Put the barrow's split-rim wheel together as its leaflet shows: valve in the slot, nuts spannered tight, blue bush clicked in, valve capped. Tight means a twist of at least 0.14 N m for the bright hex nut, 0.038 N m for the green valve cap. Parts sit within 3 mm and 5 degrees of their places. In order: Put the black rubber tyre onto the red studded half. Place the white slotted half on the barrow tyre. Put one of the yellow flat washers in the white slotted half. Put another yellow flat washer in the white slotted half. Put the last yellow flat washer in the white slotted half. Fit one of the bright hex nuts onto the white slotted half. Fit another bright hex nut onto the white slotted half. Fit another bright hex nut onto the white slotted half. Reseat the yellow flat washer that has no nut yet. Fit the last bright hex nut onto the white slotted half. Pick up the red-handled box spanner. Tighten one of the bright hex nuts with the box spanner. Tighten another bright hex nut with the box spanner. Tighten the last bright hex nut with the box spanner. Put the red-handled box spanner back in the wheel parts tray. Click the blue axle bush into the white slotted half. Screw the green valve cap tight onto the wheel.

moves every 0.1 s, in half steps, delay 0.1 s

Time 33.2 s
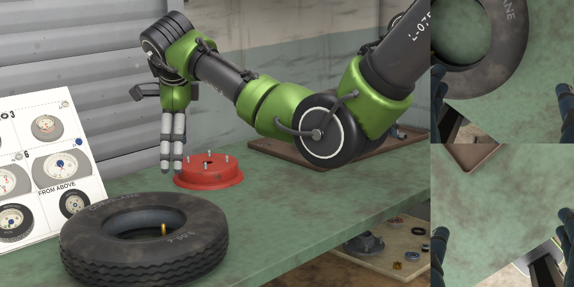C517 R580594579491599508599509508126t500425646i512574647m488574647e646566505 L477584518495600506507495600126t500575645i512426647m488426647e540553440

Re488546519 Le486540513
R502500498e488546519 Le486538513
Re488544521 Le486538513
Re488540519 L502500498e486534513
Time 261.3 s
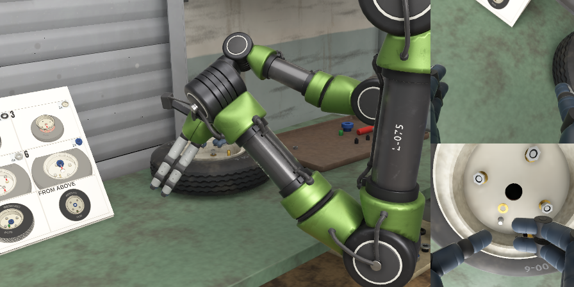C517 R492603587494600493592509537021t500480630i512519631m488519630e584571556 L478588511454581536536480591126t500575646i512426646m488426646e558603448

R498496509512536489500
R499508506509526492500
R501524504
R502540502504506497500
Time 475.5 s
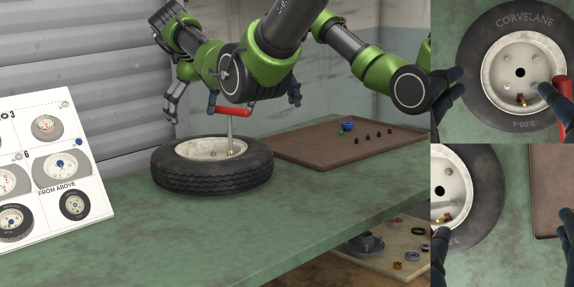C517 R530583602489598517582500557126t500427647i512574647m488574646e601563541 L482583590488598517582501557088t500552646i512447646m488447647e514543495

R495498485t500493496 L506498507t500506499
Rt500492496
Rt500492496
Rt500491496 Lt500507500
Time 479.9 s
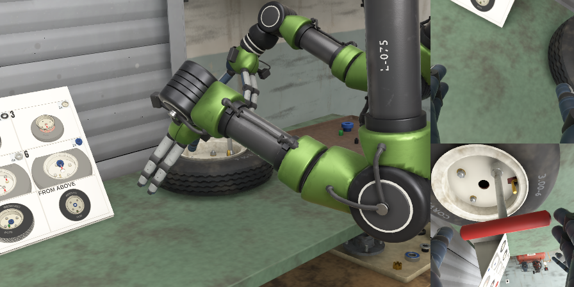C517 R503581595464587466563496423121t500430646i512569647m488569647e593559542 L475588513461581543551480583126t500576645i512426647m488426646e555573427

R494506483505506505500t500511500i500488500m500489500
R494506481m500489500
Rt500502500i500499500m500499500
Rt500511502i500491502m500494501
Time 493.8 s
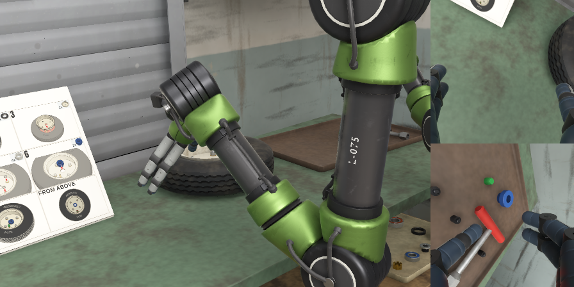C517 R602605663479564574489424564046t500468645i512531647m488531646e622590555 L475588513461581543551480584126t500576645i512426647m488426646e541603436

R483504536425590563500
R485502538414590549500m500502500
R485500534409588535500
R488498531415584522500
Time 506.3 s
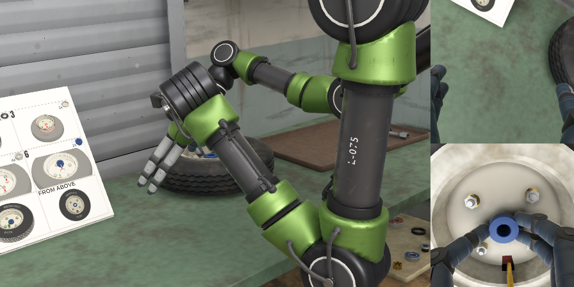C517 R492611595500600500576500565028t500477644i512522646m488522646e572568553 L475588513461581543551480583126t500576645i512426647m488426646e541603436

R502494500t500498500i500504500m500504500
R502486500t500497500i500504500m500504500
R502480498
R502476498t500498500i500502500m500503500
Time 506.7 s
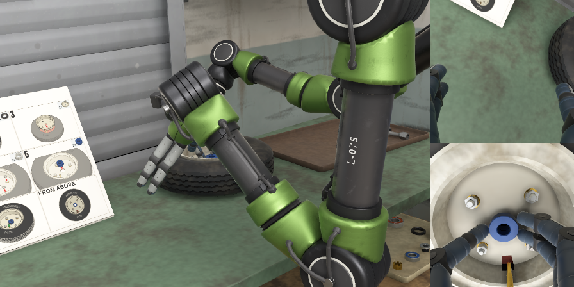C517 R491611596500600500576500565035t500474644i512526646m488526646e572568553 L475588513461581543551480583126t500576645i512426647m488426646e541603436

R502482498t500497500i500502500
R502488498t500497501
hold
Rt500498501
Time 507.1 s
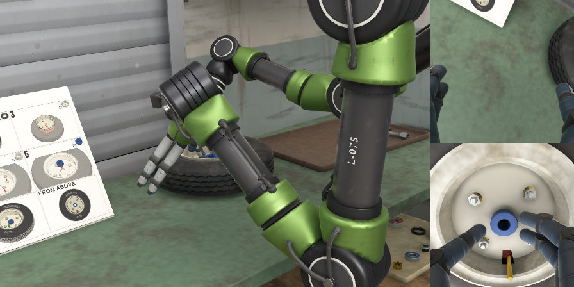C517 R491608595500600500576500565040t500471645i512528646m488528646e571568553 L475588513461581543551480583126t500576645i512426647m488426646e541603436

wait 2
Rt500508500i500492500m500493500
Rt500512500i500488500m500489500
Rt500512500m500489500
Rt500512500i500488500m500489500
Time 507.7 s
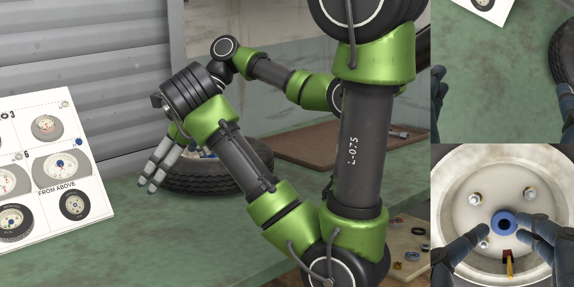C517 R491608595500600500576500565026t500478646i512521647m488522646e571568553 L475588513461581543551480583126t500576645i512426647m488426646e542603436

Rt500503499i500498500m500498500
Rt500514494i500489496m500490497
Rt500503500i500496500m500496500
hold
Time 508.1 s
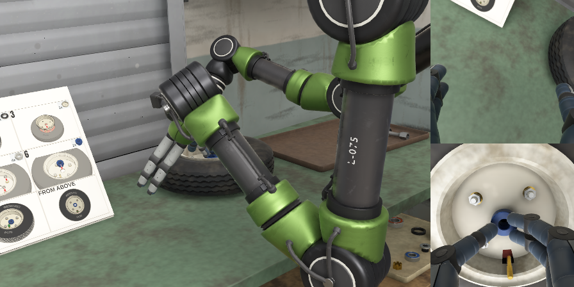C517 R491608595500600500576500565007t500489643i512512645m488513645e571568553 L475588513461581543551480583126t500576645i512426647m488426646e542603436

Rt500497502i500501501m500501501
Rt500512494i500490496m500490496
R502502500t500500501i500500501m500499500
R502510498t500505498i500495499m500496499
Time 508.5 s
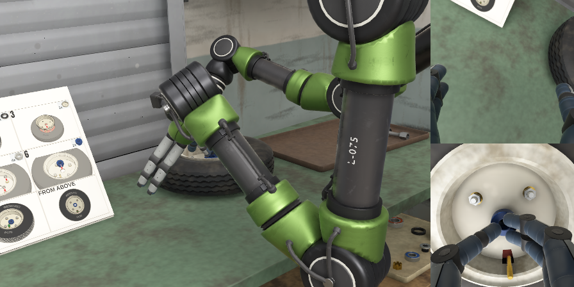C517 R491608595500600500576500565000t500493642i512507645m488508644e571568553 L475588513461581543551480583126t500576645i512426647m488426646e542603436

R502516498t500493503i500505502m500504502
R502518498t500495502m500503502
R502524498i500505502
R502528498t500494503i500506503m500504503
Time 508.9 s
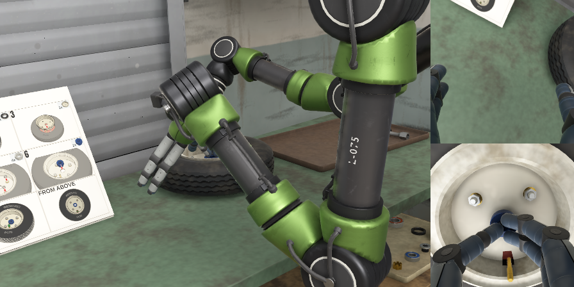C517 R491609595499600501576500565000t500493643i512507645m488508645e571568553 L475588513461581544551480583126t500576645i512426647m488426646e542603436

R502532498t500493503m500505503
Rt500492503i500507503
Rt500491504i500507503m500506503
Rt500490504i500508503
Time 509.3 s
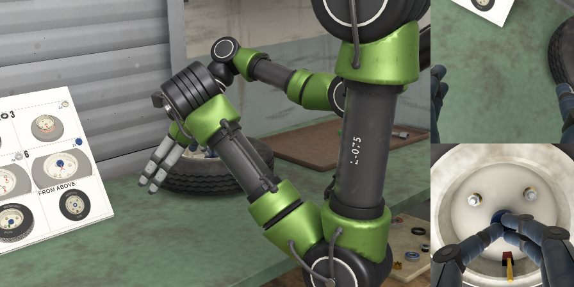C517 R491609595499600501576500565000t500493643i512508645m488508645e571567553 L475588513461581544551480583126t500576645i512426647m488426646e541603436

Rt500489505i500509504m500507504
Rt500488505
R502528498t500482505i500515504m500513504
R502516500t500471504i500526503m500524504
R504502499t500460502i500536502m500534503
R504496499t500460500i500536500m500535501
R508494500500500498500t500492498i500532499m500533500
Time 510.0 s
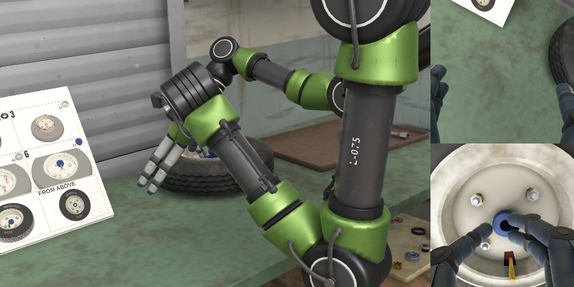C517 R490609595499600500575500566030t500471647i512519646m488516646e571567553 L475588512461581543551480584126t500576645i512426647m488426646e541603436

R508492500t500509499i500503499m500516499
Rt500514500i500489500m500494500
Rt500509500i500484501m500486500
Rm500486500
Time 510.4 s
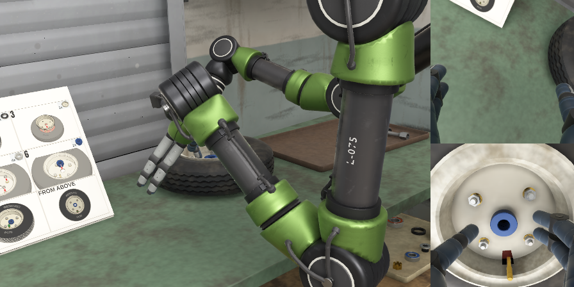C517 R491608596500600500576500565061t500465646i512541646m488544646e571567553 L475588513461581543551480583126t500576645i512426647m488426646e541603436

R500500498t500502500
R500502500
R502510500
R504516499
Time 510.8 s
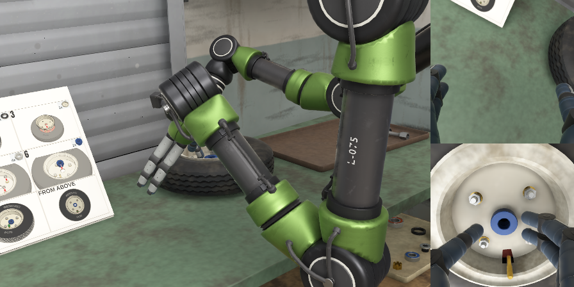C517 R491608595500600500576500566045t500469645i512531647m488531646e571567553 L475588513461581543551480583126t500576645i512426647m488426646e541603436

R504520499
R504518499
hold
hold
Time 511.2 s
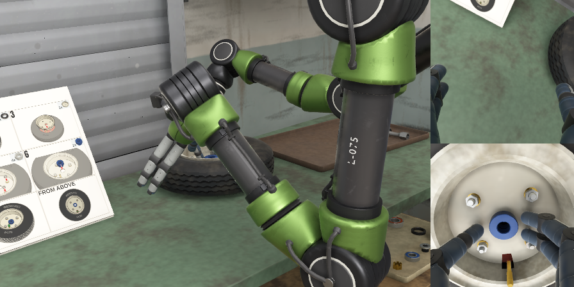C517 R492611595500600500575500566044t500469645i512530647m488530646e571568553 L475588513461581543551480583126t500576645i512426647m488426646e541603436

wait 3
R502502498
hold
Ri500499500
hold
hold
Rt500508500i500491500m500492500
Rt500512500i500488500m500488500
Rt500506500i500495500m500495500
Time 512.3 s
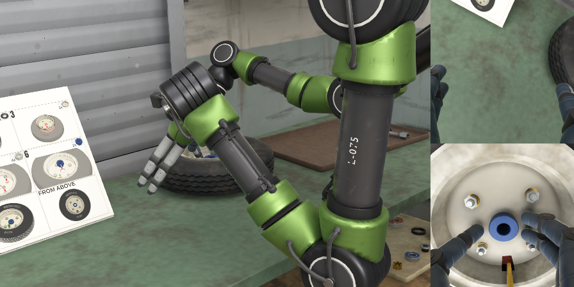C517 R492611595500600500576500566043t500470645i512530647m488529646e572568553 L475588513461581543551480583126t500576645i512426647m488426646e541603436

Rt500514496i500489497m500490497
Rt500524489i500481493m500481493
Rt500532483i500473489m500474489
Ri500475490
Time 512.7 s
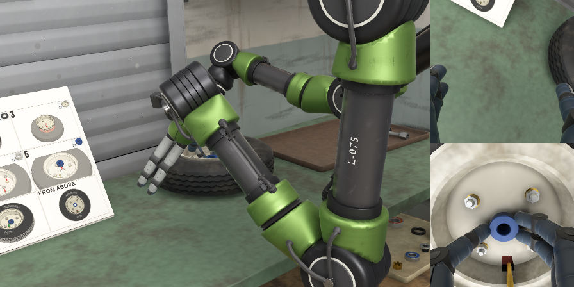C517 R491611595500600500576500566027t500478645i512522646m488522646e572568553 L475588513461581543551480583126t500576645i512426647m488426646e541603436

R504498499t500531484i500473490m500474490
R504496499i500473489
R504494499
hold
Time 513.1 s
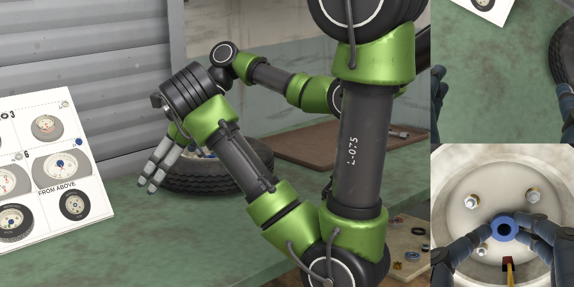C517 R491612595500600501576499566025t500480644i512522646m488521646e572568553 L475588513461581543551480584126t500576645i512426647m488426646e541603436

hold
R504496499t500524489i500480493m500480493
R504500499t500508497i500493498m500493498
Rt500499500i500501500m500501500
R502498500t500498500i500502500m500502500
R502486498t500498500i500503500m500504500
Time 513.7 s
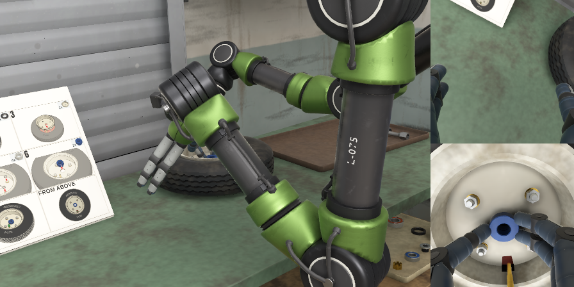C517 R492612595500600500576499565027t500478644i512522646m488522646e572568553 L475588513461581543551480583126t500576645i512426647m488426646e542603436

R504470499t500497500i500504500m500504500
R511448506500504500500i500504500m500504500
R526436519500508500500t500497500
R559438547500516500500t500497500m500502500
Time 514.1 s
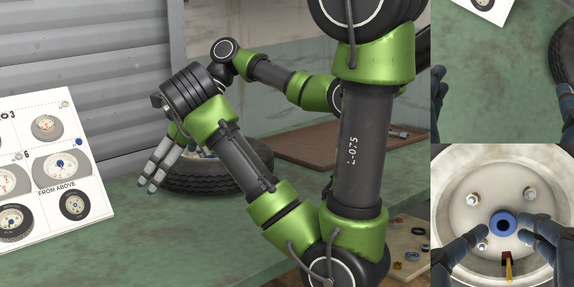C517 R492608595500600500576500565034t500475644i512526646m488526646e572568553 L475588513461581543551480583126t500576645i512426647m488426646e542603436

R591450573500522500500t500497501i500502501
R618470596500528500500m500501500
R632486605500532500500t500498501
R637500608500532500500
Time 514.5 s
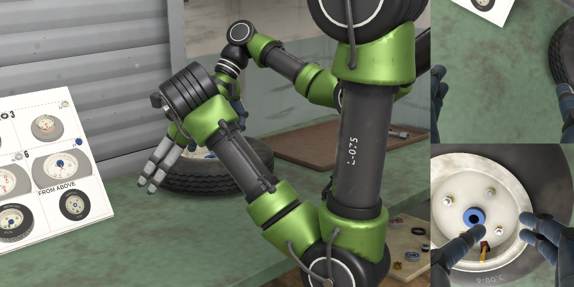C517 R503600605500600500582500557040t500471645i512529647m488528646e577569557 L475588513461581543551480583126t500576645i512426647m488426646e542603436

R639508610500532500500
R637514608500532500500
R637516610500534500500
R637518608500534498500
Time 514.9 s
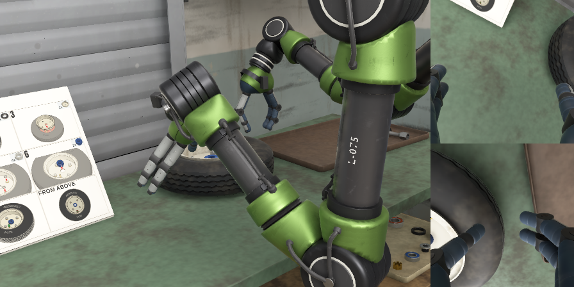C517 R525600623500600500591500541041t500470645i512529647m488528646e589573563 L475588513461581543551480583126t500576645i512426647m488426646e541603436

R637522608500534498500
R637524608500532498500
R635526609502532500500
R635526609502532500500
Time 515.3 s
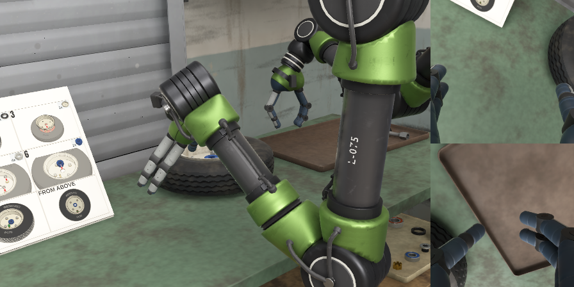C517 R546604641500600499597500524041t500470645i512529647m488528646e599572570 L475588513461581543551480583126t500576645i512426647m488426646e541603436

R635526607502532500500
R635528607502532500500
R632528605502532500500
R620526594502530500500
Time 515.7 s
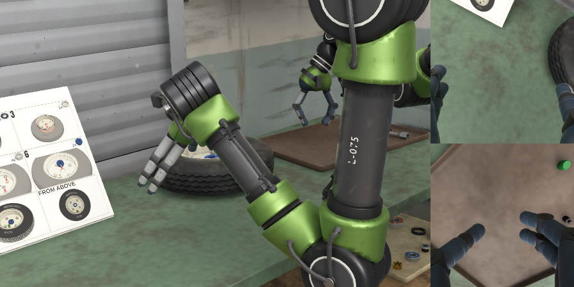C517 R568609658500600499600500506041t500470645i512529647m488528646e609567578 L475588513461581543551480583126t500576645i512426647m488426646e541603436

R602520579502524500500
R567512549502516500500
R536504525
R511500506
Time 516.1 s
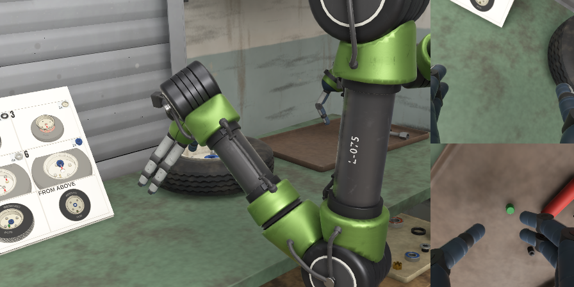C517 R585613673500600499600500492041t500470645i512529647m488528646e616559586 L475588513461581543551480583126t500576645i512426647m488426646e541603436

hold
hold
hold
hold
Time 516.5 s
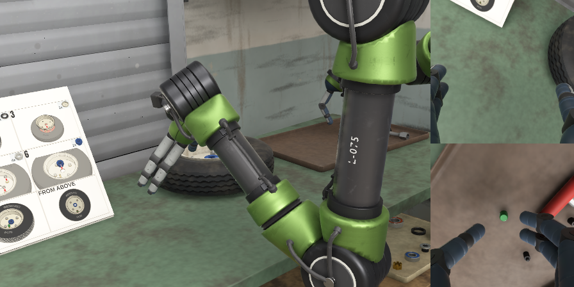C517 R586613674500600500600500491041t500470645i512529647m488528646e617558586 L475588513461581543551480584126t500576645i512426647m488426646e541603436

hold
R497496496
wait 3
R499496496t500504500i500495499m500497500
Rt500511500i500489499m500490500
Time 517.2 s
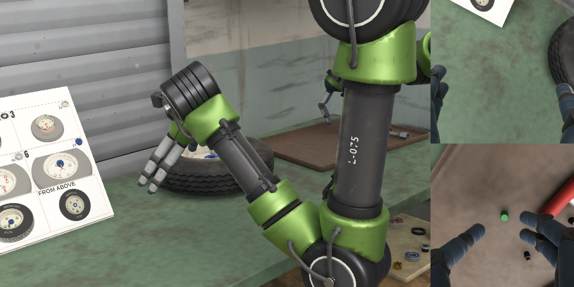C517 R586613674500600500600500491041t500470645i512529647m488528646e617558586 L475588513461581543551480584126t500576645i512426647m488426646e541603436

Rt500508498i500493498m500494499
Rt500502500i500498500m500499500
Rt500503500i500496500m500496500
Ri500497501m500497501
hold
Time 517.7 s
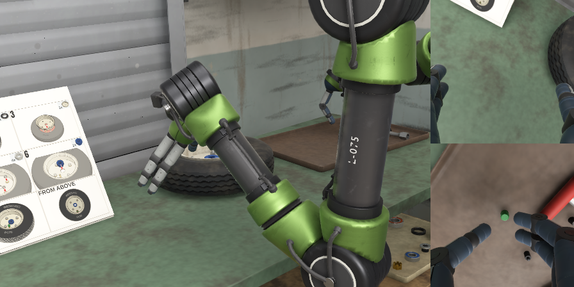C517 R586613674500600500600500491028t500478645i512522646m488523646e617558586 L475588513461581543551480584126t500576645i512426647m488426646e541603436

Rt500504499i500497500m500497500
R502500498500502500500t500516494i500488496m500488496
R502510498500512500500t500505499i500496499m500496499
R502524500500522500500t500497502i500501501m500501501
